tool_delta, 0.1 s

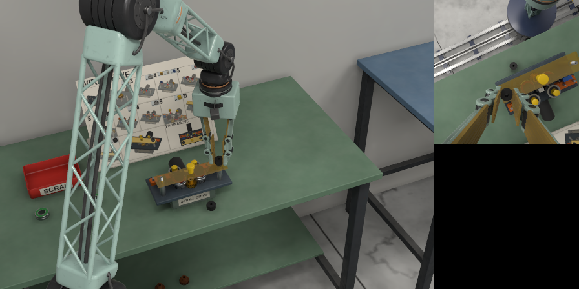R -36 1148 1425, 0 100 0, -98 0 19, 26. Base. Camera 1298, -2 61 79, 100 4 0

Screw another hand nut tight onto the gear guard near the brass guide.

R500500500500500505474 B500500500
